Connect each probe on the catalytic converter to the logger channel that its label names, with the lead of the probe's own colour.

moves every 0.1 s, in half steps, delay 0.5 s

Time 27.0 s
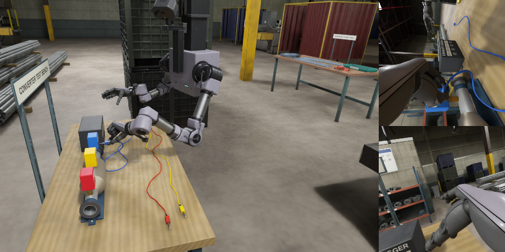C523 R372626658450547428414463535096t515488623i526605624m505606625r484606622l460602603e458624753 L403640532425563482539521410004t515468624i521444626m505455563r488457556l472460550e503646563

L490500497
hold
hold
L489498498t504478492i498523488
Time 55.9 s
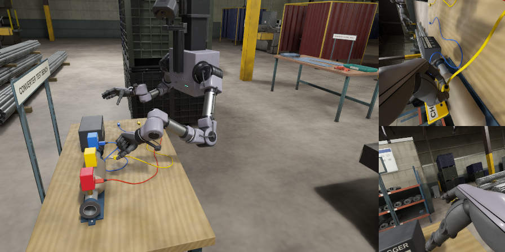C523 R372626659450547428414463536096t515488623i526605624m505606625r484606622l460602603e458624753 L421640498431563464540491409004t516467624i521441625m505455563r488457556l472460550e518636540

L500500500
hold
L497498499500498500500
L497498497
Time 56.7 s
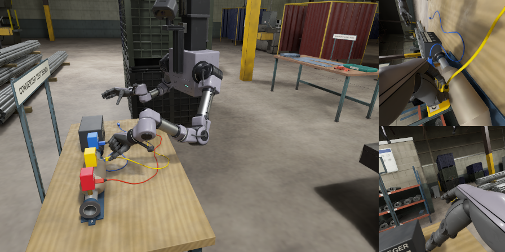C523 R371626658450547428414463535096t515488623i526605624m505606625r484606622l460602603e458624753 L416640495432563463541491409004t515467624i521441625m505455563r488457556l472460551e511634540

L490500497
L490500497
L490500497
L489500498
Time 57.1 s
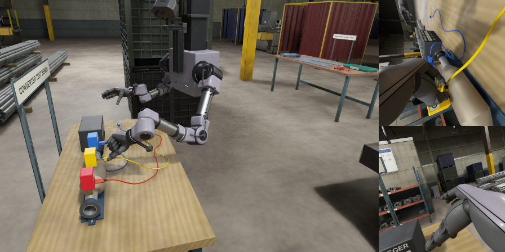C523 R371626658450547428414463535096t515488623i526605624m505606625r484606622l460602603e458624753 L414640494432563463541491409004t515467624i521441625m505455563r488457556l472460551e509634540

L489500498
L490500495i499509497
L492498497i499508497
hold
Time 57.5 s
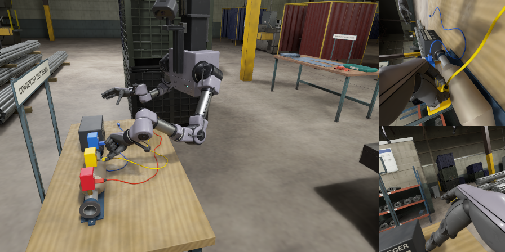C523 R372626658450547428414463536096t515488623i526605624m505606625r484606622l460602603e458624753 L412640494432563463541491409004t515467624i521441625m505455563r488457556l472460551e507633540

Lt502490497i499510496
Lt503488497i499512496
Lt503485495i499515494
L489500498t504476491i498523490m500501501
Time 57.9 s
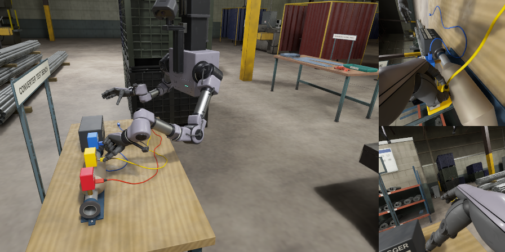C523 R372626658450547428414463536096t515488623i526605624m505606625r484606622l460602603e458624753 L411640493432563463541491409004t515467624i521441625m505455563r488457556l472460551e505633541

L478500498t505467484i498532482
L478498500t505467484
Lm500500499
Lm500499499
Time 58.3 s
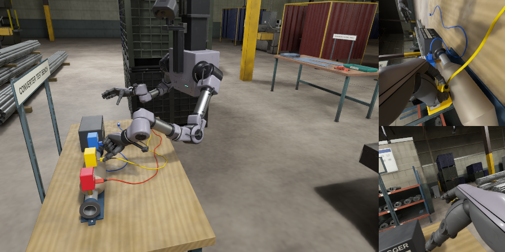C523 R372626659450547428414463535096t515488623i526605624m505606625r484606622l460602603e458624753 L411640493432563463541491409004t515466624i521441625m505455563r488457556l472460551e504633541

hold
hold
L487498501
L482500498
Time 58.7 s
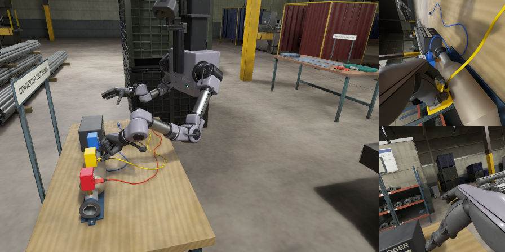C523 R372626658450547428414463535096t515488623i526605624m505606625r484606622l460602603e458624753 L408640493432563462541490409002t514465624i521442625m505456563r488457556l472460551e501632541

hold
hold
L488498502
hold
hold
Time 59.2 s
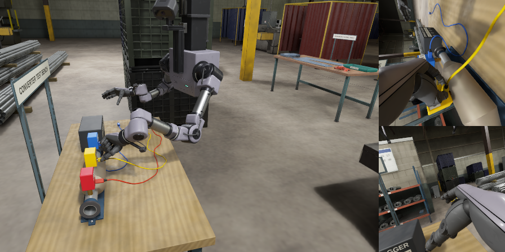C523 R372626658450547428414463535096t515488623i526605624m505606625r484606622l460602603e458624753 L408640493432563462541490409002t514465624i521442625m505455563r488457556l472460551e500631541

L487498501
L487498499
L486498497
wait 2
L494500500
L500500500
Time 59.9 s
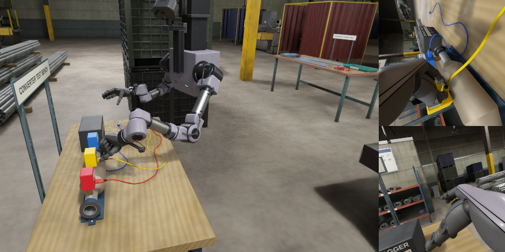C523 R372626659450547428414463535096t515488623i526605624m505606625r484606622l460602603e458624753 L407640492433563462541490409002t514465624i521442625m505455563r488457556l472460551e500631541

hold
L498500501
hold
hold
L499500503
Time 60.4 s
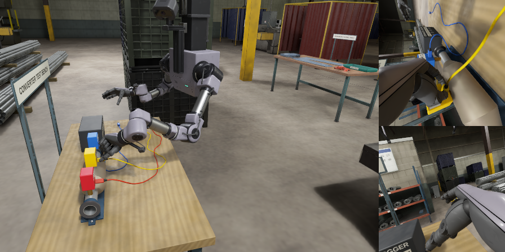C523 R372626659450547428414463536096t515488623i526605624m505606625r484606622l460602603e458624753 L408640492432563462541490409002t514465623i521442625m505455563r488457556l472460551e501631541

L501500502
Lt508468485i498532482
L501500502
hold
hold
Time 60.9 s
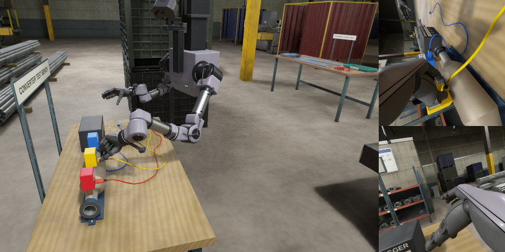C523 R372626658450547428414463535096t515488623i526605624m505606625r484606622l460602603e458624753 L408640492432563462541491409002t514465623i521442625m505455563r488457556l472460551e501632541

Lt504483494i498517492
Lt500501500i500501500
L498500501i500499500
hold
Lt500500499i500499500
L500498500
Lt500504500i500495500m500500501
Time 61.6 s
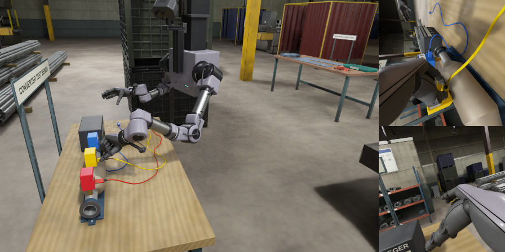C523 R371626658450547428414463536096t515488623i526605624m505606625r484606622l460602603e458624753 L408640492432563462541491409002t514465624i521442625m505455563r488457556l472460551e501632541

Lt501509501i501491500m500501505r500502504l500502504
L502500499t502509501m500501506r500503506l501503505
Lt501505501m500500506r500503507l501502506
Lt501501500i500499500m500500506r500501506l500501504
Lm500501505r500500504l500500503
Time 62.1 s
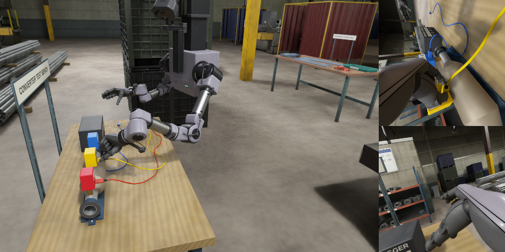C523 R372626658450547428414463536096t515488623i526605624m505606625r484606622l460602603e458624753 L408640493432563463541491409006t513468623i522440626m505455563r488457556l472460551e501632541

R495500504504502500500 L505490502m500501504
R486502509511504502500 L515472505r500500501
R474502516519508504500 L526458513500504500500l500500501
R462502525527512503500 L540452526498512501500
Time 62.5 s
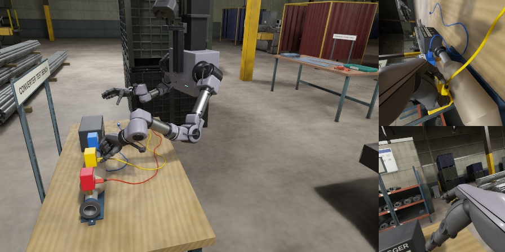C523 R372626658450547428414463535096t515488623i526605624m505606625r484606622l460602603e458624753 L408640492432563463541491409019t515477624i522431626m505456569r489460563l473462557e501632541

R457502529533514502500 L551462538496520501500
R458502531536514504500 L556478552496530501500
R459502533535514502500 L558490557494536502500
R459502533534514500500 L556494558494538502500
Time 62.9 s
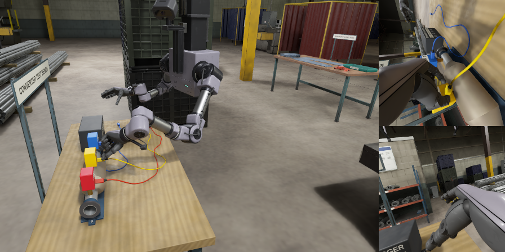C523 R368627661447552433416459535096t515488623i526605624m505606625r484606622l460602603e455623753 L411635494431563463540490409017t515476624i522431626m505457574r489460566l473462559e504631539

R460502535534516500500 L555494560494536502500
R461502534533516498500 L556494558496536501500
R465502531535514495500 L556494558496538501500
R465500531535514495500 L554494559494538502500
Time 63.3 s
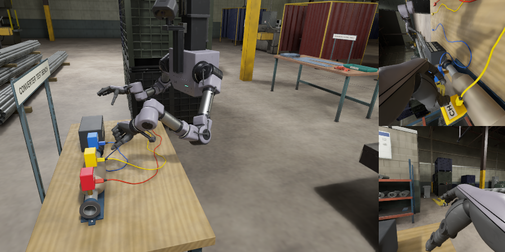C523 R359628668440565453420449532096t515488623i526605624m505606625r484606622l460602603e448623752 L422629504425561475522487403017t515476624i522431626m505457574r489460566l473462560e517632536

R465500532535516495500 L548494553496534501500
R467502532534514494500 L538496539498526501500
R469502531533514490500 L524498525498518501500
R469500531534514489500
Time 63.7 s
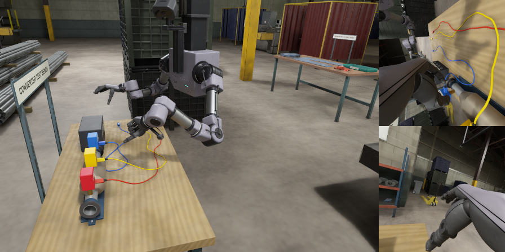C523 R351629676438575478422444526096t515488623i526605624m505606625r484606622l460602603e444628746 L434627518420559493496483402017t515476624i522431626m505457574r489460566l473462560e531629532

R473502530534514487500
R474502527533514485500
R476500526531512486500
R476500526532510484500
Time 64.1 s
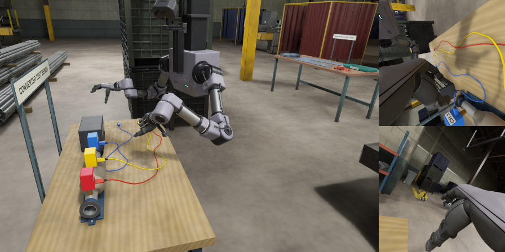C523 R344629684442581504421442520096t515488623i526605624m505606625r484606622l460602603e439635736 L442626527419558506478479405017t515476624i522431626m505457574r489460566l473462560e539626530

R476502526532510482500
R479502523530510482500
R480500520529510480500
R482500520530510478500
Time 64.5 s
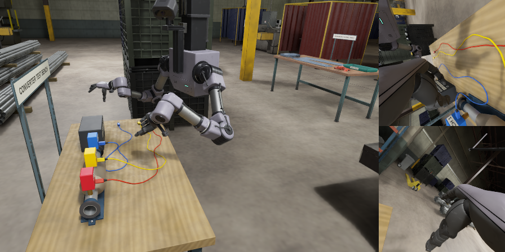C523 R339630690451583526417446515096t515488623i526605624m505606625r484606622l460602603e435639728 L442626527419558507477479405017t515476624i522431626m505457574r489460566l473462560e539626530

R482500520530508478500
R483500517528506477500
R485500516528506477500
R484498515525506476500
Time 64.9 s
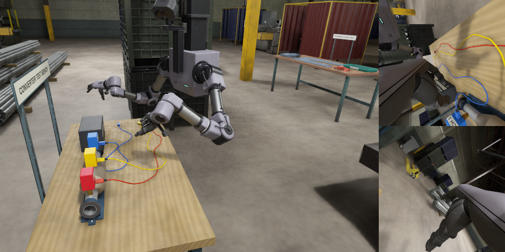C523 R334630697466580550411456509096t515488623i526605624m505606625r484606622l460602603e427642715 L442626527419558507477480405017t515476624i522431626m505457574r489460566l473462560e539626530

R487498511521504477500
R490498508517502483500
R496498506513502489500
R499500503
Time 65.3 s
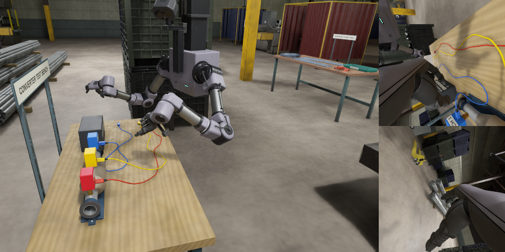C523 R331630701483571568404471506096t515488623i526605624m505606625r484606622l460602603e420641706 L442626527419558507477480405017t515476624i522431626m505457574r489460566l473462560e539626530

hold
hold
Rm500499500
Rm500485500r501492501l500499501
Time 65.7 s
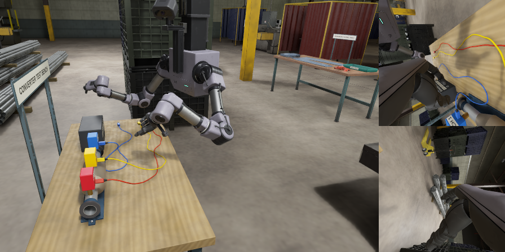C523 R329629704494563577401484506096t515488623i526605624m505606625r484606622l460602603e416640700 L442626527419558507477480405017t515476624i522431626m505457574r489460566l473462560e539626530

Rm500453485r503462496l504480506
Rm500444465r505437470l511449498
Ri500499500m500457453r504446450l512438471
Rm500481463r502472454l508458452
Rr500494475l503484461
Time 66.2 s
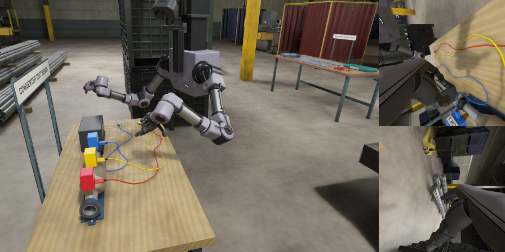C523 R329629704494563578401484506096t515488623i526605624m505603625r484605622l460602603e416640700 L442626527419558507477480405017t515476624i522431626m505457574r489460566l473462560e539626530

Rr500499492
Rr500500494l500500495
Rl500501497 B498502502
B492508508
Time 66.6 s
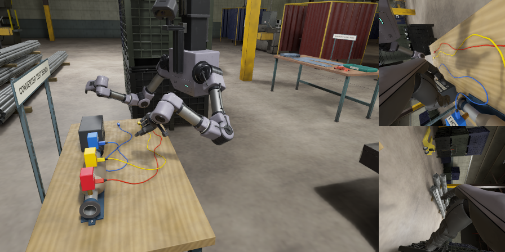C523 R329629704494563578401484506071t515488623i526604625m505545581r489540578l473537580e416640700 L442626527419558507477480405017t515476624i522431626m505457574r489460566l473462560e539626530

B483517516
B474526523
B466533530
B461538535
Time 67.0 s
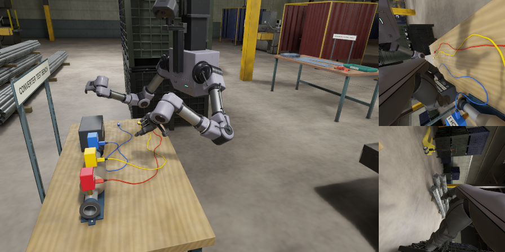C523 R329629704494563578401484506071t515488623i526604624m505543575r489540568l473537561e416640700 L442626527419558507477480405017t515476624i522431626m505457574r489460566l473462560e539626530

B457542539
B454544542
B454544542
L500500502 B456542539
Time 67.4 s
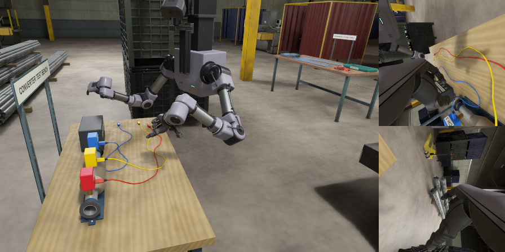C523 R340629689489563577401484499071t515488623i526604624m505543575r489540566l473537560e427640692 L465626521419558502483480404017t515476624i522431626m505457574r489460566l473462560e562626530

B460538535
B466533531
B473526525
B481518517
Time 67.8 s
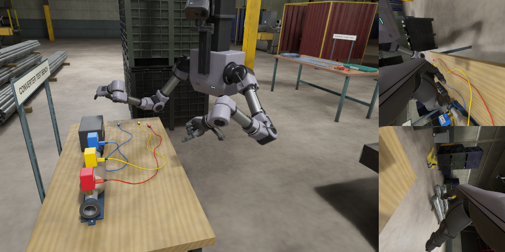C523 R360629668481563575402484489071t515488623i526604624m505543575r489540566l473537560e443640681 L502626514419558493494480402017t515476624i522431626m505457574r489460566l473462560e592626533

B491510509
hold
hold
hold
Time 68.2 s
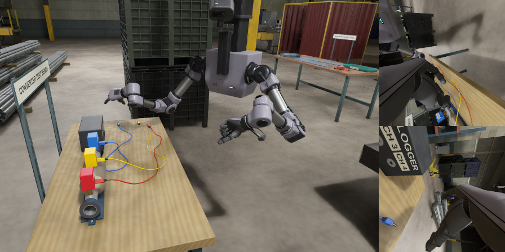C523 R384629648473563573404484478071t515488623i526604624m505543575r489540566l473537560e468640670 L542626511420558484505480402017t515476624i522431626m505457574r489460566l473462560e634626541

hold
hold
hold
hold
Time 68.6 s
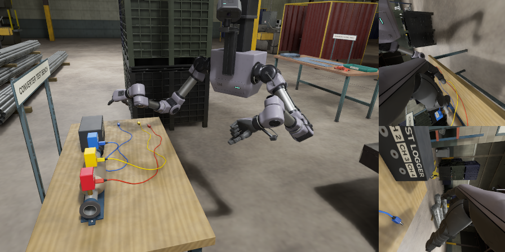C523 R386629645471563572404484476071t515488623i526604624m505543575r489540566l473538560e471640668 L547626511421558483506480402017t515476624i522431626m505457574r489460566l473462560e639626542

hold
E499500
E486501
E462502
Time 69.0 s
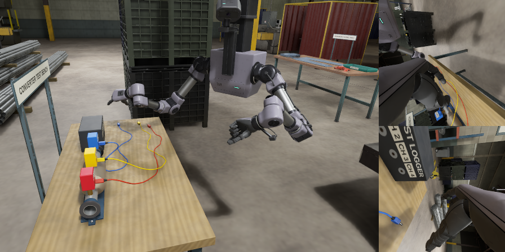C523 R386629646472563572404484476071t515488623i526604624m505543575r489540566l473538560e470640668 L547626511421558483506480402017t515476624i522431626m505457574r489460566l473462560e639626542

E431503
E400505
E373506
E354507
E345507
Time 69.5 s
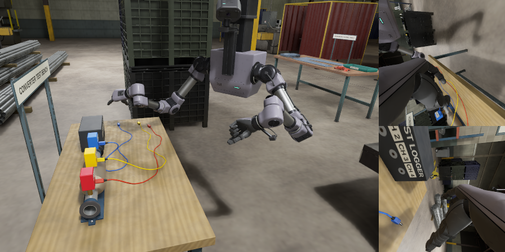C523 R386629646472563572404484476071t515488623i526604624m505543575r489540566l473538560e471640668 L547626511421558483506480402017t515476624i522431626m505457574r489460566l473462560e639626542

E345507
E353507
E371506
E397505
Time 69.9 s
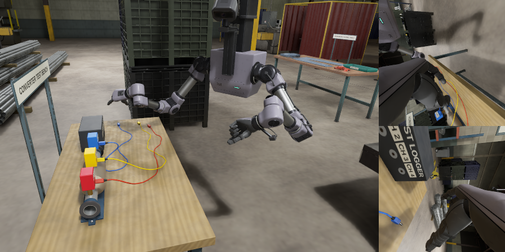C523 R386629646472563572404484476071t515488623i526604624m505543575r489540566l473538560e471640668 L547626511421558483506480402017t515476624i522431626m505457574r489460566l473462560e639626542

E430503
hold
hold
hold
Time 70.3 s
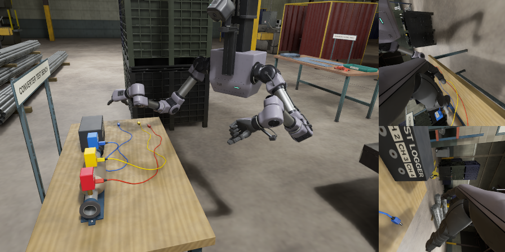C523 R386629646472563572404484476071t515488623i526604624m505543575r489540566l473538560e471640668 L547626511421558483506480402017t515476624i522431626m505457574r489460566l473462560e639626542

hold
hold
hold
hold
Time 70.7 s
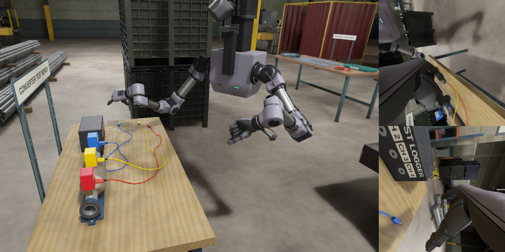C523 R386629646472563572404484476071t515488623i526604624m505543575r489540566l473538560e471640668 L547626511421558483506480402017t515476624i522431626m505457574r489460566l473462560e639626542

R497518510t500503501i499493501
R492538519t500506501i499489501
R487560531t500509501i499487501
R483576539t500511500i499489500
R483584543t500511500i499489500
R485582543t500511500i499489500
